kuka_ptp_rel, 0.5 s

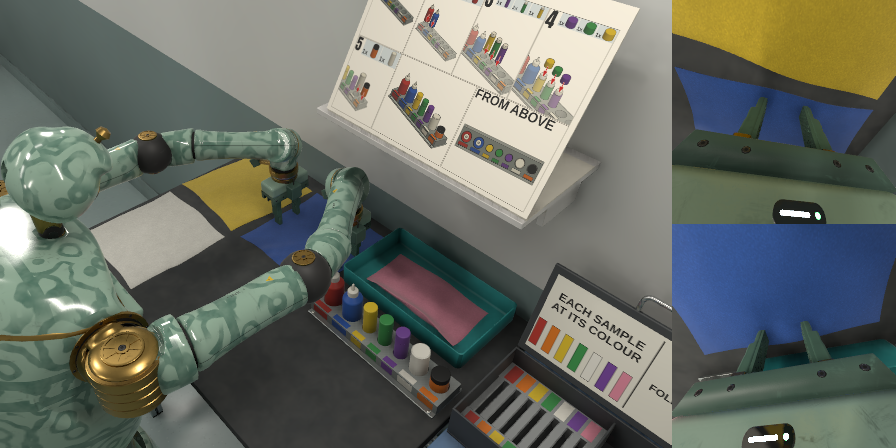R joints 105 9 -93 46 -122 104 -86, 682 -112 14, 0 0 -100, 100 1 0, 46. L joints 104 8 -91 46 121 -105 -18, 681 101 14, 1 1 -100, 100 0 1, 46. Torso joints 177. Base. Camera 4 -799 962, 51 55 -66, 73 -68 0

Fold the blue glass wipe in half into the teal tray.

R: PTP_REL {A1 0.21, A2 -0.13, A3 0.00, A4 -0.14, A5 0.04, A6 0.11, A7 -0.06}
R: GRIP(39.4)
L: PTP_REL {A1 -0.09, A2 -0.14, A3 0.05, A4 -0.31, A5 0.03, A6 -0.01, A7 -0.19}
L: GRIP(40.2)
